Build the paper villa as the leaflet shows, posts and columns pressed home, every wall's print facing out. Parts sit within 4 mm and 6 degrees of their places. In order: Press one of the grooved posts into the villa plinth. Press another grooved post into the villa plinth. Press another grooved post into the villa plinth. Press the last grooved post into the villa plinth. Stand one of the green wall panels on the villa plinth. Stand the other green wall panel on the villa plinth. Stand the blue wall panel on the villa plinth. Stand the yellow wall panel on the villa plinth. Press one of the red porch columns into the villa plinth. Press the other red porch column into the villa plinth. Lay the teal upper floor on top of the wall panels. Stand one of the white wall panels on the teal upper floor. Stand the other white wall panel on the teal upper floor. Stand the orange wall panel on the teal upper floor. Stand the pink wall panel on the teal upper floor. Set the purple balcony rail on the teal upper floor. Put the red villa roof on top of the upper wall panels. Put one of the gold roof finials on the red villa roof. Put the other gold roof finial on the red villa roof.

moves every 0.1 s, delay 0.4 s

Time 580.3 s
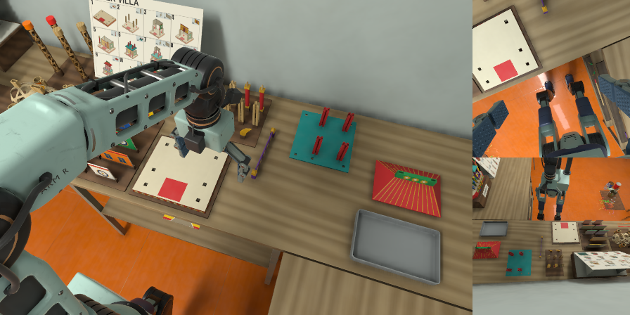C558 R482658339499600500590500456138e445557267

hold
B505500504
B518500515
B534500528
B546500537
B549501539
B544501535
B532500527
B515500514
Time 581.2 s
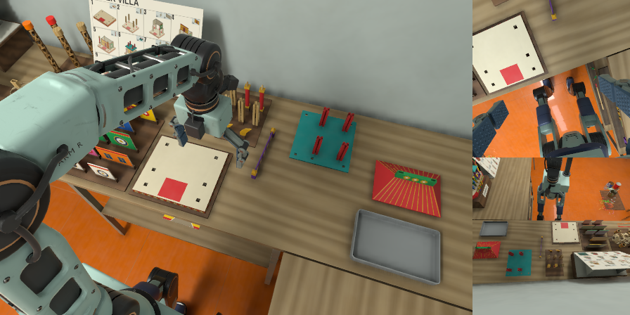C558 R481658354499600500593500463138e449557279

hold
hold
hold
hold
hold
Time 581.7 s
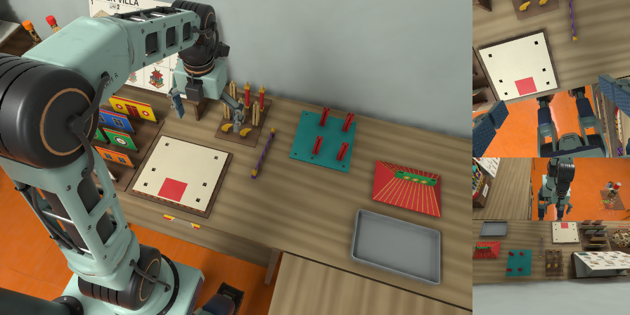C558 R478658371499600499596500471138e452557294

hold
R500498506500500500460
R501499514500500500460
R502509529500500500460
R502520542500500500460
R503527551500500500460
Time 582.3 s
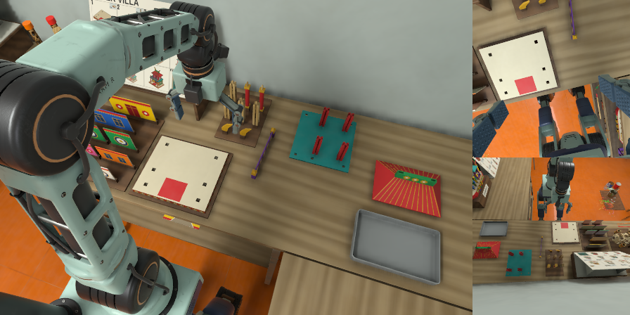C558 R478658370499600499596500470138e452557294

R503529553500500500460
R502530553501500500460
R502530553501500500466
R503529552
R503530553
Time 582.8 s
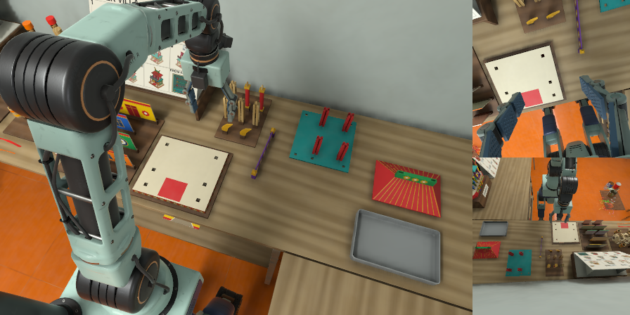C558 R480666390499600498596500470079e457565317

R503530553
R503529552
R502527546
R502526539
R501522525
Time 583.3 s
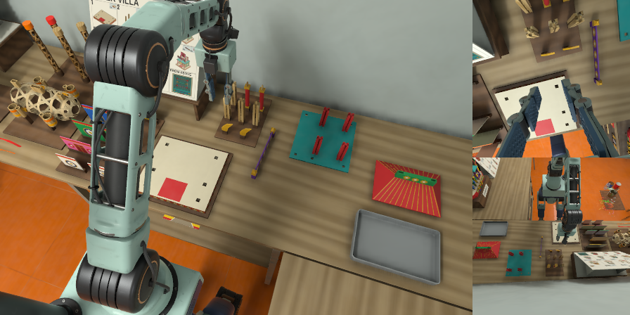C558 R482683419499600498596500470038e462586343

R500516512
R500508504
hold
hold
hold
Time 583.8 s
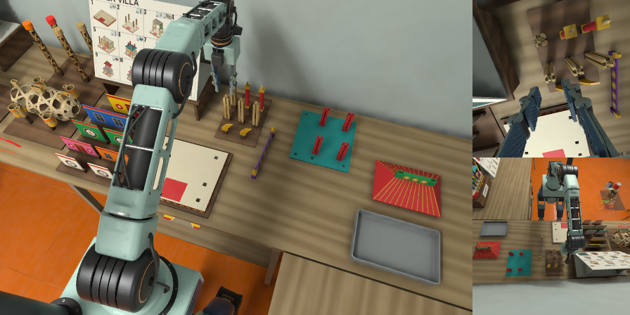C558 R484696439499600498596500470038e465607357

hold
R501508501
R502517501500501500500
R502525501
R501527500
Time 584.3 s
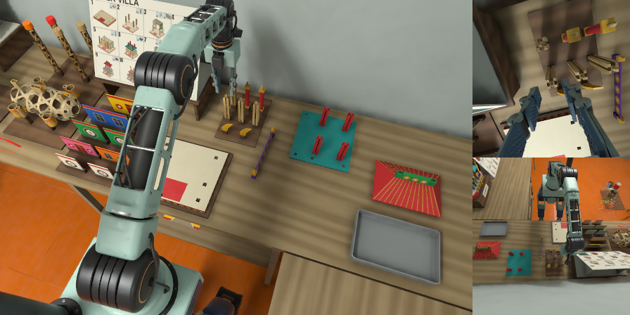C558 R484698439499600499596501470038e465607357

R500522500
R500514500
R500506500
hold
hold
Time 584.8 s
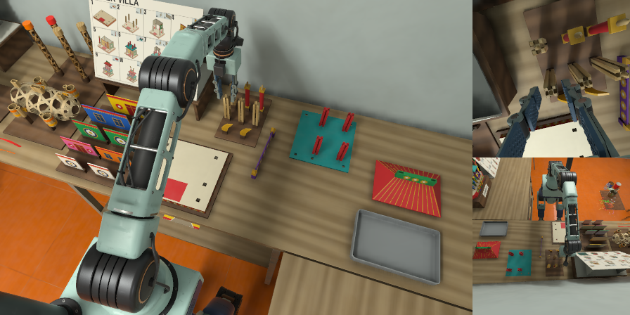C558 R485708439499600499595501470038e465612359

hold
R500500500500500500462
hold
hold
hold
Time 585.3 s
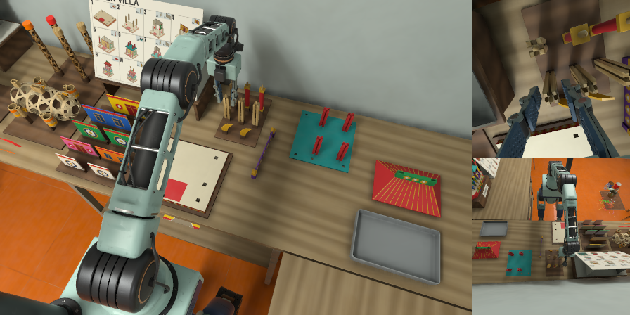C558 R485711439499600499595501470038e465613359

hold
hold
R500492500
R499477500
R492464493
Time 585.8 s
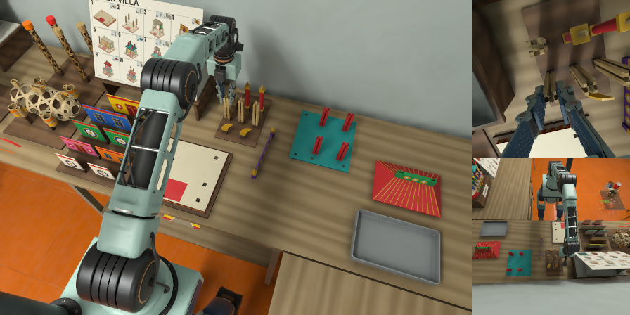C558 R485711439499600499595501470019e465613359

R481461481
R470469470
R462483463
R458495459
R457501458
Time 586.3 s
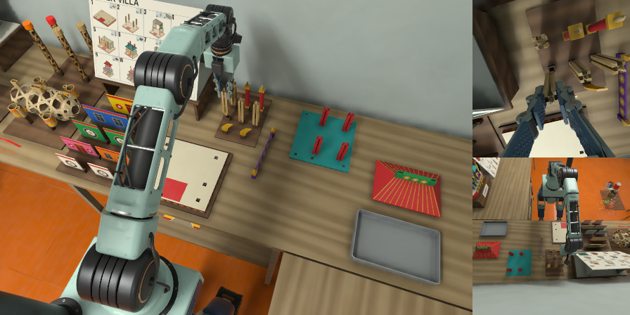C558 R481698436499600500595501470019e463601354

R458504458
R458505458
R457505459
R457504458
R457505458
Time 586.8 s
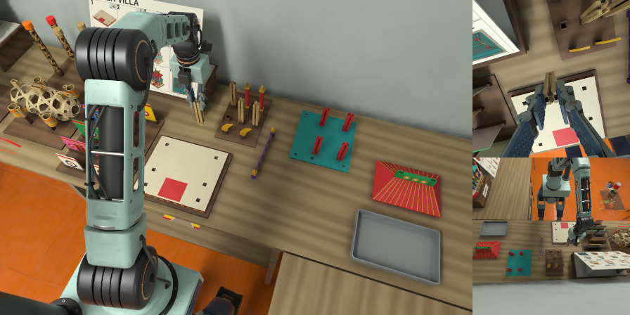C558 R458695415500600500595500469019e451580340

R457505458
R460506462
R465508466
R475512475
R487515487
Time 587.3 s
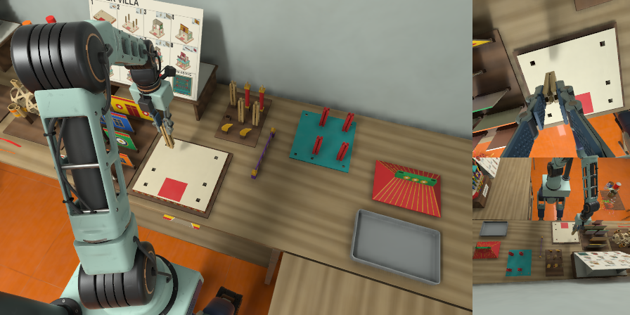C558 R434697392500600500595500469019e441570327

R496512497
R500506500
hold
hold
hold
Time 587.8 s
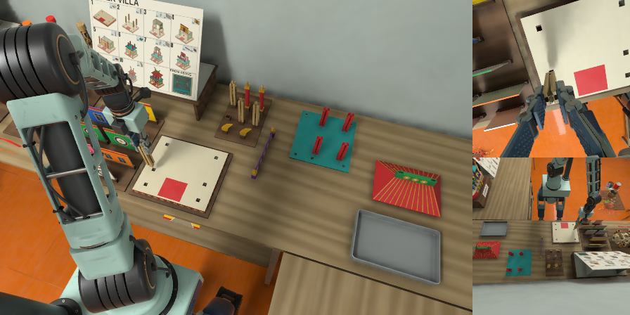C558 R422703382500600499595500469019e436569325

R500503499
R500507499500499499500
R500511499
R500513500
R501513500
R501513500
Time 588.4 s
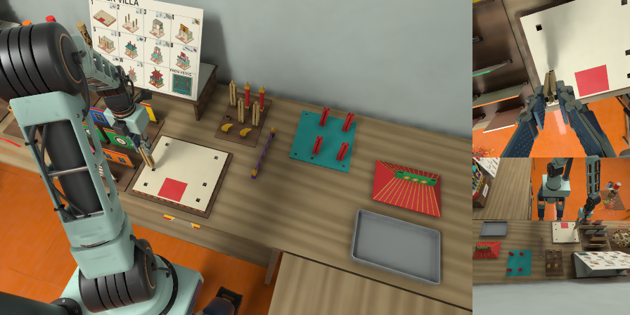C558 R422705382500600499595500469019e435570326

R500513500
R500511500
R500510500
R500511500
R500506500500500500500
